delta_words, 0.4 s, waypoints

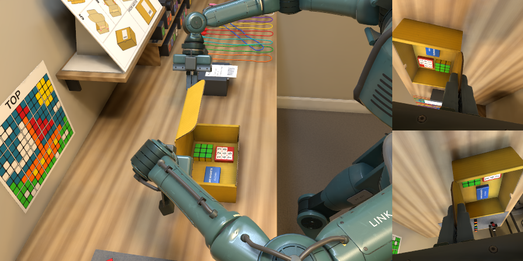R -53 610 787, -9 83 -55, 99 1 -15, 2. L -92 611 502, 6 83 56, -99 -2 15, 2. Base. Camera 1553, -4 69 72, 100 6 0

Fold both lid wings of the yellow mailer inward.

R right 8 down 1 near 1 cw 11 tipleft 1 close 2 L right 8 down 1 ccw 12 tipleft 1 close 2 B500500500
